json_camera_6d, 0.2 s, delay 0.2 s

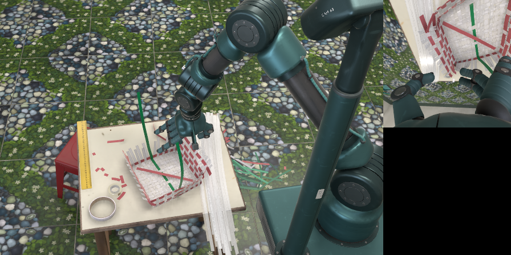R -6 36 1615, -3 52 85, -99 12 -11, 48, tips 0 -35 129, 35 101 130, 12 32 130, -12 32 130, -35 101 130. Camera 1339, 2 -69 -73
{"arm": {"position": [-0.006, 0.036, 1.615], "rotation": [0.162, 0.843, -0.513, -0.987, 0.124, -0.106], "gripper": 0.048, "thumb": [0.000, -0.035, 0.129], "index": [0.035, 0.101, 0.130], "middle": [0.012, 0.032, 0.130], "ring": [-0.012, 0.032, 0.130], "little": [-0.035, 0.101, 0.130]}}

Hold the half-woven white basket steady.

{"arm": {"position": [-0.033, 0.070, 1.625], "rotation": [0.584, 0.650, -0.486, -0.811, 0.441, -0.385], "gripper": 0.049, "thumb": [0.000, -0.035, 0.129], "index": [0.035, 0.103, 0.129], "middle": [0.012, 0.033, 0.131], "ring": [-0.012, 0.033, 0.131], "little": [-0.035, 0.103, 0.129]}}
